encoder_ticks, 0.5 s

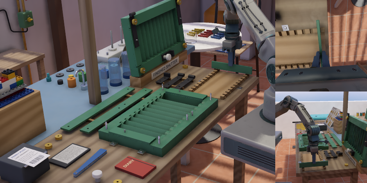R joints 27 59 -27 68 27 59 -66, 550 -423 842, 0 0 -100, 17 -98 0, 7. Torso joints 498. Base. Camera -575 1304 1608, 66 -64 -40, -72 -69 -6
2350,2716,1741,2824,2354,2719,1296,7,498,0,0,2048

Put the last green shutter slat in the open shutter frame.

2291,2608,1727,2903,2354,2805,1321,0,498,0,0,2048
